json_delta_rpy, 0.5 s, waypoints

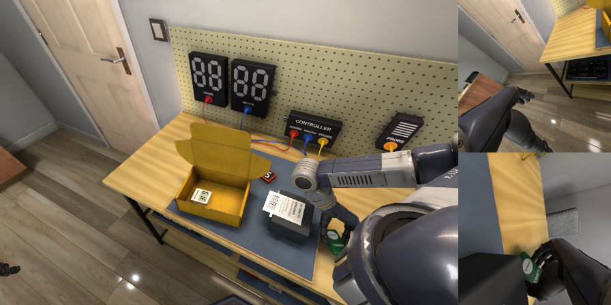R 194 -391 43, -53 19 -83, -30 -95 -3, 41, tips 16 17 124, 21 73 125, 4 73 125, -12 68 122, -28 69 109. L 303 378 152, 0 0 -100, -100 0 0, 96, tips 15 12 123, 21 -106 124, 4 -106 125, -13 -107 122, -28 -104 102. Base. Head -20 46. Camera 108 -28 619, 66 -24 -72, -34 -94 0

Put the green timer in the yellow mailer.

{"right": {"position": {"x": -32.1, "y": 105.4, "z": 29.2}, "rotation": {"roll": 4.7, "pitch": -5.6, "yaw": 18.0}, "grip": 0.27, "thumb": {"thumb_x": -0.9, "thumb_y": 15.0, "thumb_z": -3.0}, "index": {"index_x": -0.1, "index_y": -7.6, "index_z": -1.2}, "middle": {"middle_x": 0.2, "middle_y": -6.1, "middle_z": -1.7}, "ring": {"ring_x": 0.2, "ring_y": -2.0, "ring_z": -0.7}, "little": {"little_x": 0.1, "little_y": -0.2, "little_z": 0.0}}, "left": {"position": {"x": 0.0, "y": 0.1, "z": 0.1}, "rotation": {"roll": 0.2, "pitch": -0.3, "yaw": 0.0}}, "base": {"forward": -0.5, "left": -0.5, "turn_left": 0.0}}
